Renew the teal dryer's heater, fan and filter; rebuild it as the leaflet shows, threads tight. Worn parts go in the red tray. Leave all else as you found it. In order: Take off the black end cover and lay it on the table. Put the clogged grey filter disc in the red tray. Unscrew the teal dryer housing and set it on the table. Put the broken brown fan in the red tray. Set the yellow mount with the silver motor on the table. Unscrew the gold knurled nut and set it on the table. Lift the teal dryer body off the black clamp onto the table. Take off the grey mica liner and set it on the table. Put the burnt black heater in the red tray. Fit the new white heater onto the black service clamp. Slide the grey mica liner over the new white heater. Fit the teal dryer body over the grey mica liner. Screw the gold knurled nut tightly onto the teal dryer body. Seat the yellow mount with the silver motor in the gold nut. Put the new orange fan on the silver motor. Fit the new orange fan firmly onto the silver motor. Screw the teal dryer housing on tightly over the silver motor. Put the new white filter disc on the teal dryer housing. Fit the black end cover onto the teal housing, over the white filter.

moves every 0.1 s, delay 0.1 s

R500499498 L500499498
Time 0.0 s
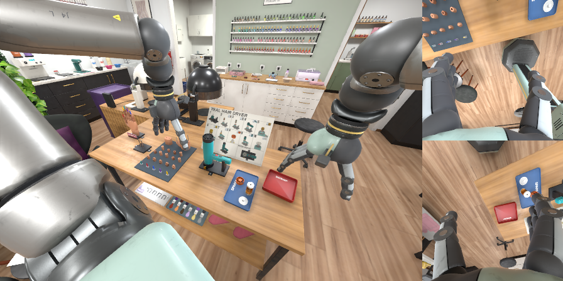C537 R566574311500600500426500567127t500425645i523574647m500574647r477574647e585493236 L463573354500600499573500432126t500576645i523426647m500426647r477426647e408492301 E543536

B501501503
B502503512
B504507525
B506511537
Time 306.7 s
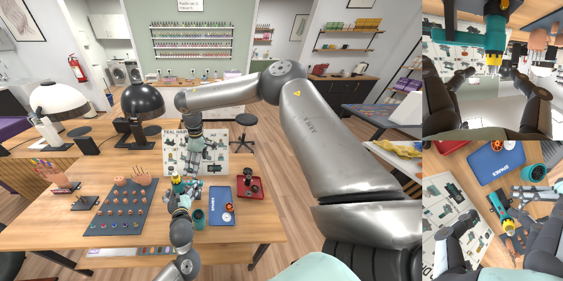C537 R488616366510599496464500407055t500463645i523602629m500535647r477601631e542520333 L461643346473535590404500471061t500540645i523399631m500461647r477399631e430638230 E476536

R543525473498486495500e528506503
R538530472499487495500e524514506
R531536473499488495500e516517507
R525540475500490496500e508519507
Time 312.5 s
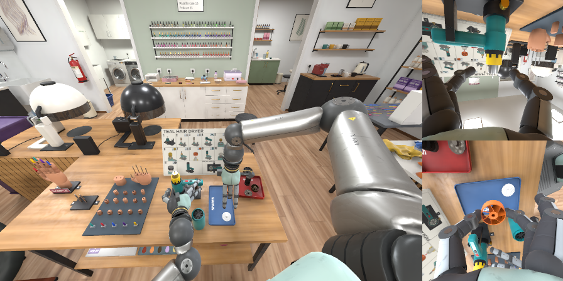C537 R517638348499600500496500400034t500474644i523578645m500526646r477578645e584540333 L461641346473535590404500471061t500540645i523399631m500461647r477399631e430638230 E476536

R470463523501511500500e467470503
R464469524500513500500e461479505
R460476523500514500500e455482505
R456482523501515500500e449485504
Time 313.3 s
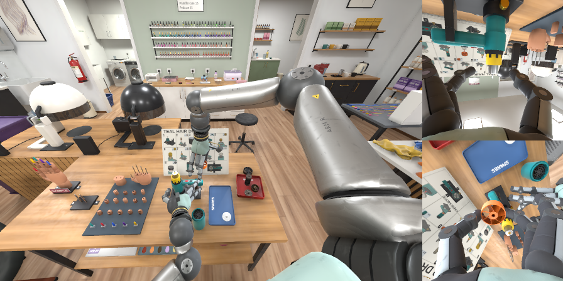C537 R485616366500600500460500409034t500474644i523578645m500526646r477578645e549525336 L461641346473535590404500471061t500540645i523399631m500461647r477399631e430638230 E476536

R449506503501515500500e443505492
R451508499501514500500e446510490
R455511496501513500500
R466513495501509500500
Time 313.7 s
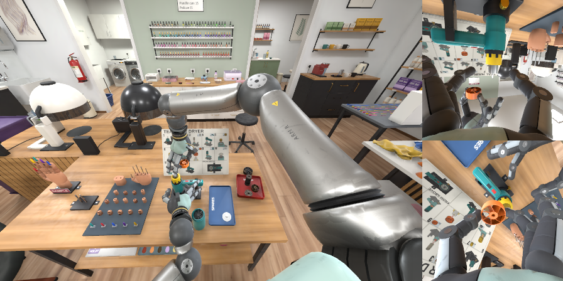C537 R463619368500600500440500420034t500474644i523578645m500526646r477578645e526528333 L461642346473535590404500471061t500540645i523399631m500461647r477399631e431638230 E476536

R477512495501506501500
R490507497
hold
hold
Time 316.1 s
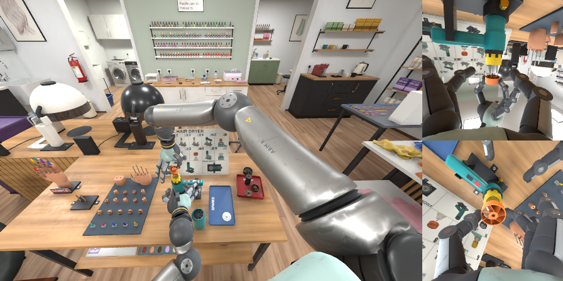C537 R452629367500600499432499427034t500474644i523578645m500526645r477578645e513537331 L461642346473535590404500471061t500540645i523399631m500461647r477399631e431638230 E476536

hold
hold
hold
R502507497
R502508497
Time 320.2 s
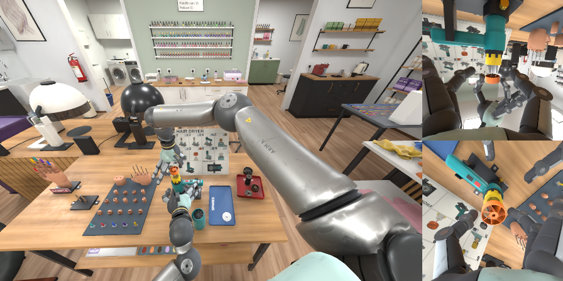C537 R452629367501600499432500427053t500464645i523601631m500534646r477599633e513537330 L461642346473535590404500471061t500540645i523399631m500461647r477399631e431638230 E476536

Ri500504496
Ri500504496
R501500498i500504496
R501499498
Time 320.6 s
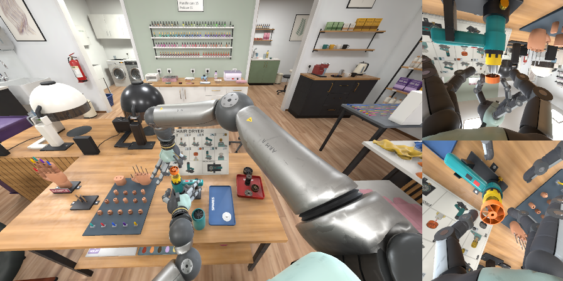C537 R452629367500600500432500427053t500464645i523599632m500534646r477601631e514537331 L461642346473535590404500471061t500540645i523399631m500461647r477399631e431638230 E476536

R501494499i500504496
R501488500
R501486500
R501487499
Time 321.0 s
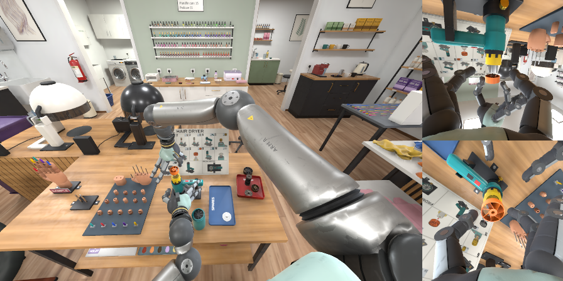C537 R452626367500600500432500427053t500464645i523599632m500534646r477601631e514536330 L461642346473535590404500471061t500540645i523399631m500461647r477399631e431638230 E476536

R501492499
hold
hold
R500499498
Rt500502500i500504497m500499500
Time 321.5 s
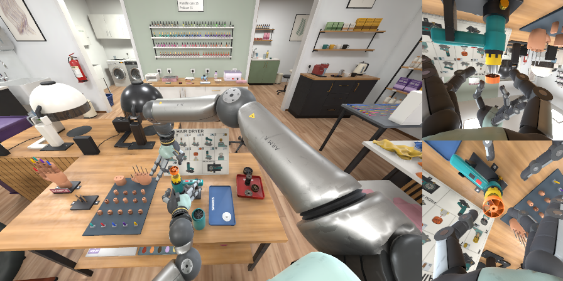C537 R452624367500600500432500427053t500464645i523599632m500534646r477601631e515534330 L461642346473535590404500471061t500540645i523399631m500461647r477399631e431638230 E476536

Rt500505500m500495500
hold
Rt500505500m500495500
Rt500505500m500495500
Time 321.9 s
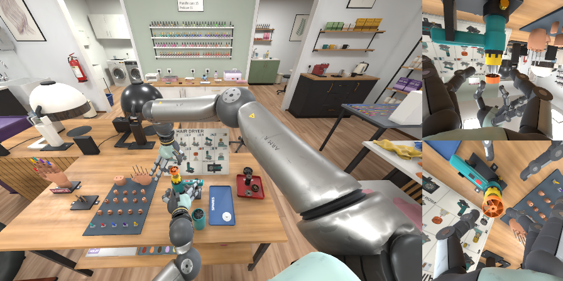C537 R452624367500600500432500427046t500468645i523602630m500531646r477601631e515534330 L461642346473535590404500471061t500540645i523399631m500461647r477399631e431638230 E476536

Rt500505500m500495500
Rt500505500m500496500
Rt500505500m500496500
Rt500505500m500496500
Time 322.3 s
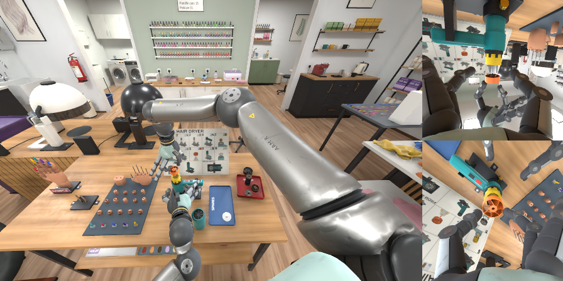C537 R452624367500600500432500427035t500473645i523603629m500526646r477601631e515534330 L461642346473535590404500471061t500540645i523399631m500461647r477399631e431638230 E476536

Rt500505500m500496500
Rt500505500m500496500
Rt500505500m500496500
Rt500505500m500496500
Rt500505500m500496500
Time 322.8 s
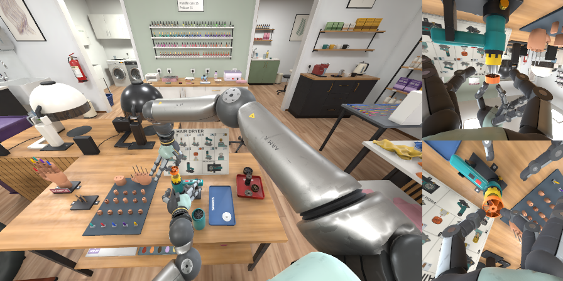C537 R452624367500600500432500427024t500479645i523603629m500520646r477601631e515534330 L461642346473535590404500471061t500540645i523399631m500461647r477399631e431638230 E476536

Rt500505500m500496500
Rt500505500m500496500
Rt500505500m500496500
Rt500505500m500496500
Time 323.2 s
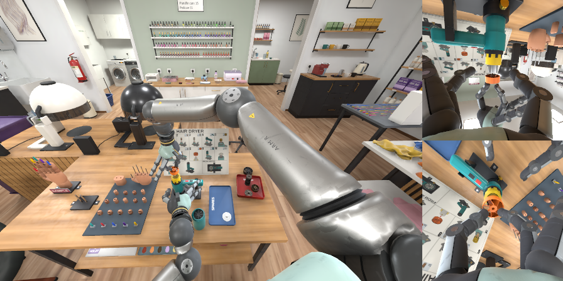C537 R452624367500600500432500427014t500484645i523603629m500516646r477601631e515534330 L461642346473535590404500471061t500540645i523399631m500461647r477399631e431638230 E476536

Rt500505500m500496500
Rt500505500m500496500
Rt500505500m500496500
Rt500505500m500496500
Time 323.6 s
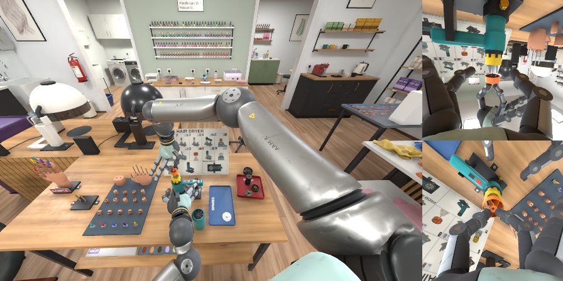C537 R452624367500600500432500427004t500490645i523603629m500511646r477601631e515534330 L461642346473535590404500471061t500540645i523399631m500461647r477399631e431638230 E476536

R501500499m500496500
R501502499t500502500m500495500
R501504499t500503499m500496499r500501499
R501504499t500505498i500495504m500493497r500498502
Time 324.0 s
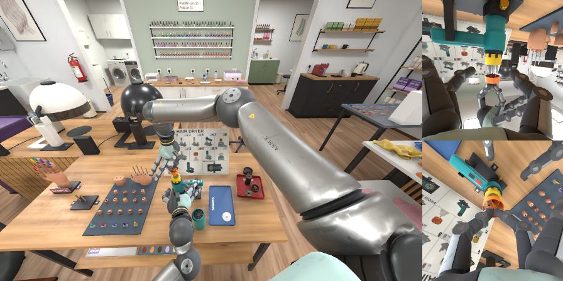C537 R452624367500600500432500427000t500493645i523603629m500508647r477601631e515534330 L461642346473535590404500471061t500540645i523399631m500461647r477399631e431638230 E476536

R500504498i500494505m500494497r500497503
R500506498i500494505r500497503
R500508498500500500500i500494505r500497502
R500509498t500512494m500482491
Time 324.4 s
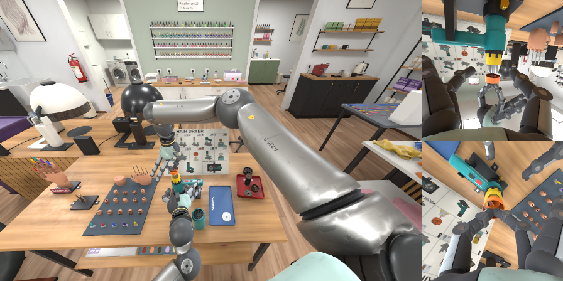C537 R452625368500600500432500427000t500494645i523598633m500507646r477598633e514535331 L461642346473535590404500471061t500540645i523399631m500461647r477399631e430638230 E476536

R500509498t500521488i500496503m500470482r500498501
R500509498t500526484i500496503m500465476r500499501
Ri500495503m500466477r500499501
Ri500495503r500499501
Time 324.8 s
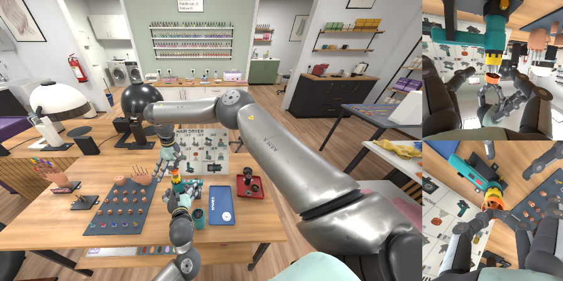C537 R452626368500600501431500427000t500494644i523593637m500505644r477591639e514536331 L461642347473535590404500471061t500540645i523399631m500461647r477399631e430638231 E476536

Ri500495503
Ri500494503r500498501
R500506498
R501504499i500495503
R501502499501500499500i500495502r500497502
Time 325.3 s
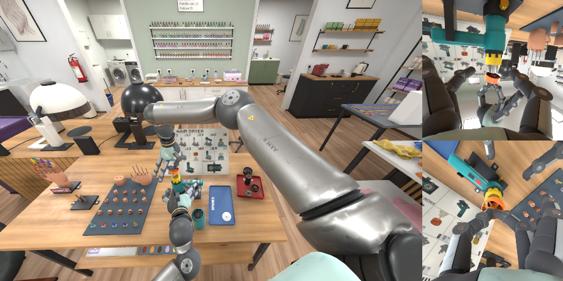C537 R452626368500600500431500427000t500494644i523584642m500505644r477589640e514536331 L461642347473535590404500471061t500540645i523399631m500461647r477399631e430638231 E476536

R500502498503500496500r500496503
R498502497506500493500t500525485i500497501m500466478
R498501496507500492500i500498501r500499500
R497502496507500492500r500503498
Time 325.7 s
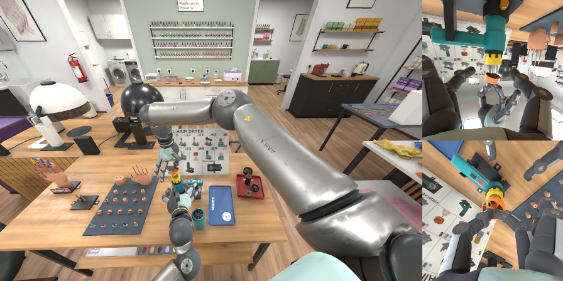C537 R452626367505600505432507427000t500495644i523579644m500505644r477586642e511535329 L461641346473535590404500471061t500540645i523399631m500461647r477399631e430638230 E476536

R498502496507500492500t500524485r500503498
R498502496506499493500
R499504497504500496500t500523485i500499500m500468478
R500505497t500517490i500494502m500476486r500499500
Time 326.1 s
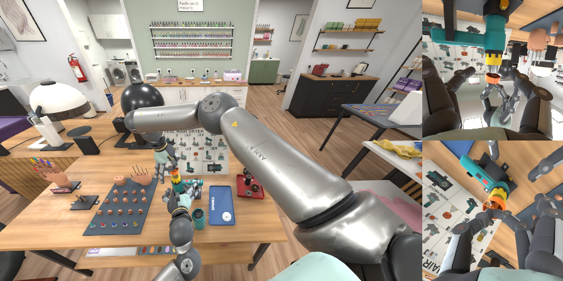C537 R451626367516598514433521429000t500495644i523578645m500505645r477586642e503535324 L461641346473535590404500471061t500540645i523399631m500461647r477399631e431638230 E476536

R501506498500500499500t500511494i500493503m500485492r500497502
Rt500505497i500493503m500495498r500496502
Rt500501499i500499500m500501501r500503498
R501505499t500508496i500510496m500492497r500509494
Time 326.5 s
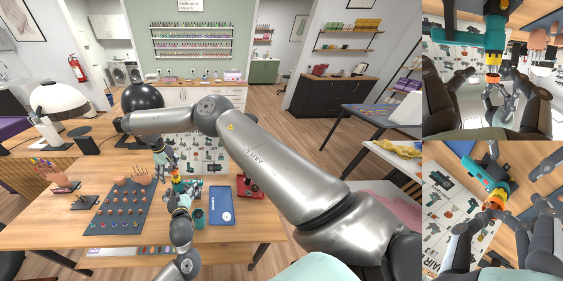C537 R451627367518597516433523429000t500493645i523571648m500505644r477582645e501536323 L461642347473535590404500471061t500540645i523399631m500461647r477399631e431638231 E476536

Rt500519490i500513494m500479488r500508495
Rt500526484i500509496m500469479r500503498
Rt500526485i500502499r500498501
R501506499i500498501r500497502
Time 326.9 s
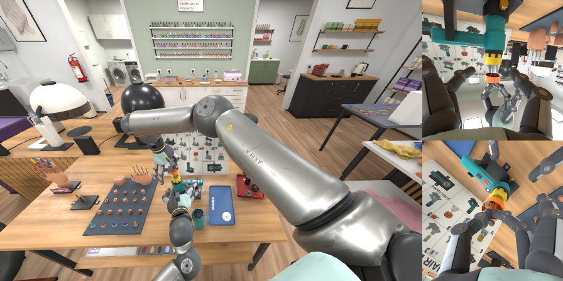C537 R451627367518597516433524429000t500493644i523581643m500504643r477589640e501536323 L461642347473535590404500471061t500540645i523399631m500461647r477399631e431638231 E476536

R501507498i500497502r500496502
R501509498m500468480
R501510498i500498501
R501511499t500526486r500497501
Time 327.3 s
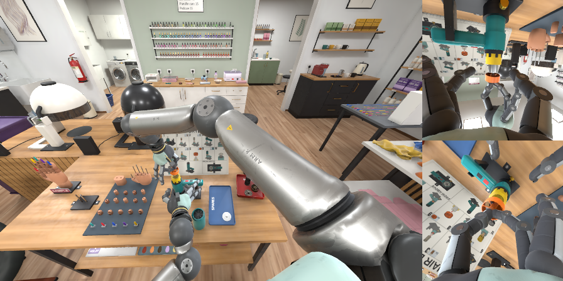C537 R451627367518597516433524429000t500493644i523579645m500504643r477584643e501537323 L461641347473535590404500471061t500540645i523399631m500461647r477399631e431638231 E476536

R501512499r500496502
R501512499t500526485
R501511498r500496502
hold
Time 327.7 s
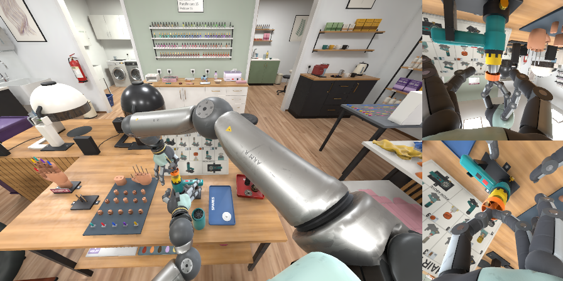C537 R451628367518597516433524429000t500493644i523578645m500504644r477580644e500538323 L461642347473535590404500471061t500540645i523399631m500461647r477399631e430638231 E476536

hold
R501509498501499499500
R500508498503499497500e491503494
R499508498504500496500
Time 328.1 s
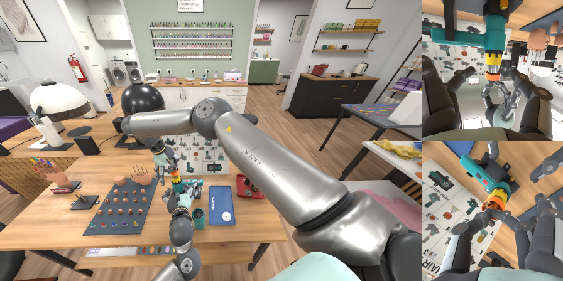C537 R450628367518597517434525430000t500493644i523578645m500504643r477578645e500537323 L461642347473535590404500471061t500540645i523399631m500461647r477399631e430638231 E476536

R499509498504500496500
R500510498
R501511499500499499500
R501511499
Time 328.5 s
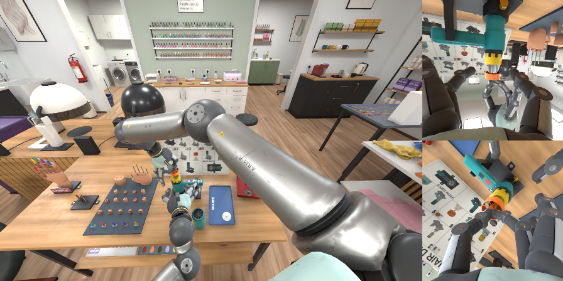C537 R450629367523595523435532431000t500493644i523578645m500504643r477578645e496538320 L461641347473535590404500471061t500540645i523399631m500461647r477399631e431638231 E476536

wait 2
R501512499
R501513499
R501514499499500500500
R501513499
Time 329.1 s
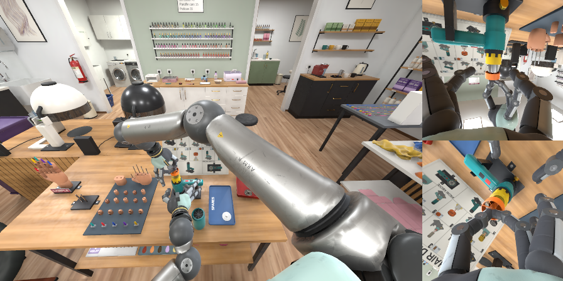C536 R450629367524594523435533431000t500493644i523578645m500504643r477578645e495538320 L461641347473534590404500471061t500540645i523399631m500461647r477399631e430638231 E476536

R501510499
R501507499
R501502499
R501498499
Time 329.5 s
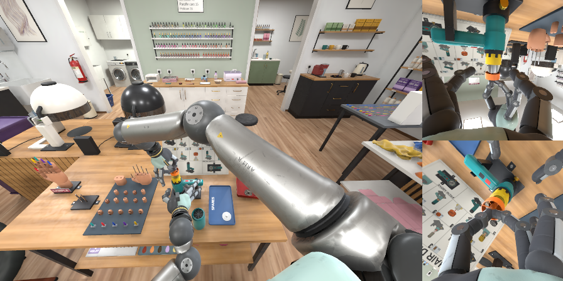C537 R450629367524594523435533431000t500493644i523578645m500504643r477578645e495538320 L461642347473535590404500471061t500540645i523399631m500461647r477399631e430638231 E476536

R501495499498500502500m500468479
R502494499496500504500
R502495499
hold
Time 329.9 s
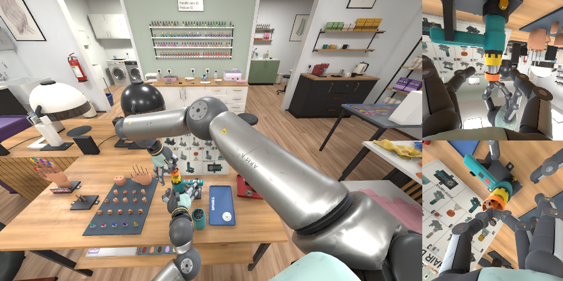C537 R451627366521596519435529430000t500494644i523578645m500505645r477578645e499536320 L461641346473535590404500471061t500540645i523399631m500461647r477399631e431638230 E476536

hold
hold
Rt500524485
R502499499499500501500t500519488i500502499m500473482r500502499
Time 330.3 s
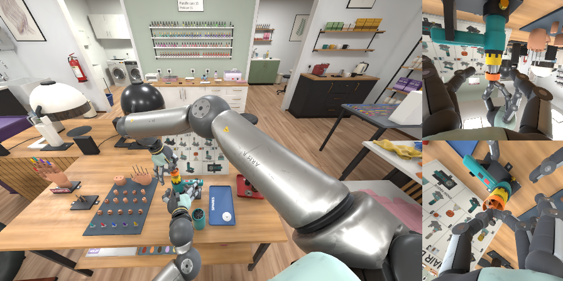C537 R450627366520596519434527430000t500494644i523578645m500505645r477578645e499536321 L461641346473535590404500471061t500540645i523399631m500461647r477399631e431638230 E476536

R502498500497500504500t500499497i500512494m500495495r500512494 L501499499
R503498500495500506500t500475501i500514492m500523502r500516491
R503498500494500506500t500467501i500517490m500533503r500521486
R503498500494500506500t500472501i500513491
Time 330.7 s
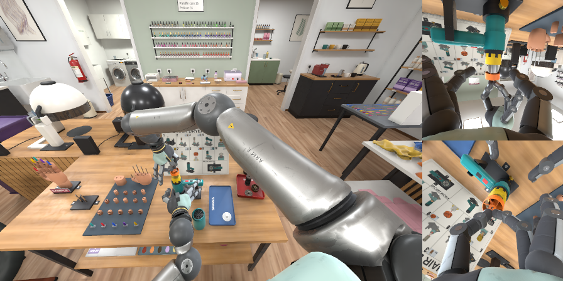C537 R451626366516598514433521429001t500489644i523587641m500507643r477588641e503535323 L461641346473535590404500471061t500540645i523399631m500461647r477399631e431638230 E476536

R503498500494500507500i500511491m500517501r500508494
R503498500494500507500t500493499r500504497
R503498500495500506500m500501500
R502498500496500505500t500499500i500504496
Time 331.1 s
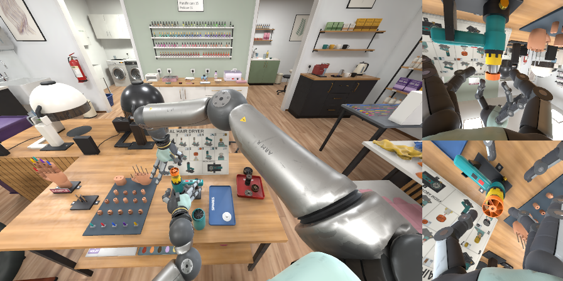C537 R451626367506600505432508427057t500462645i523599632m500536647r477601631e510534328 L461641346473535590404500471061t500540645i523399631m500461647r477399631e431638230 E476536

R501499499497500504500t500501500i500504496
R501499499498501503500t500501500r500502498
hold
Rt500501500m500499499
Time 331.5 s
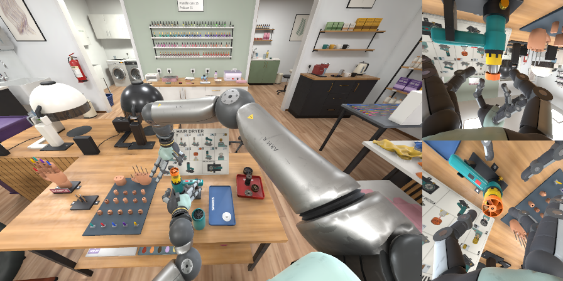C537 R452625367500600501431501427057t500462645i523598633m500536647r477601631e514535330 L461641346473535590404500471061t500540645i523399631m500461647r477399631e431638230 E476536

Ri500504496
Rm500499500
hold
R501500499
R501502499i500504496
R501505499
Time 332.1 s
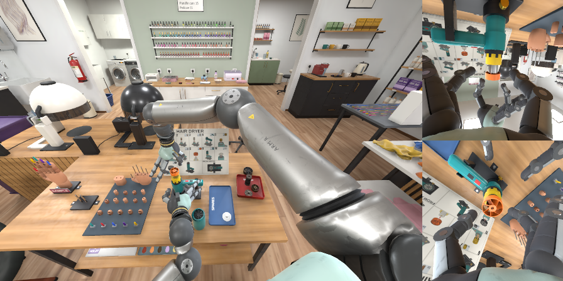C537 R452626367500600500431500427055t500463645i523598633m500535647r477601631e515535330 L461641346473535590404500471061t500540645i523399631m500461647r477399631e431638230 E476536

R501506499i500506494
R501507499
R501507498
R500506498i500504496
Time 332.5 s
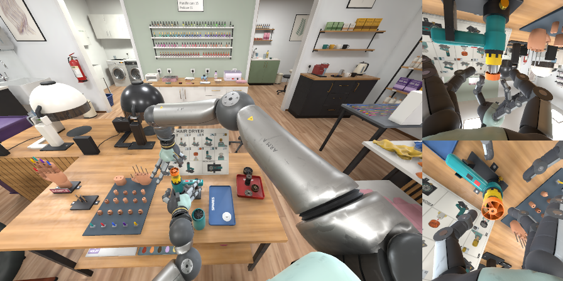C537 R452629367500600500431500428055t500463645i523599632m500535647r477601631e515536331 L461641346473535590404500471061t500540645i523399631m500461647r477399631e431638230 E476536

R500505498
R500504498
hold
R501499499
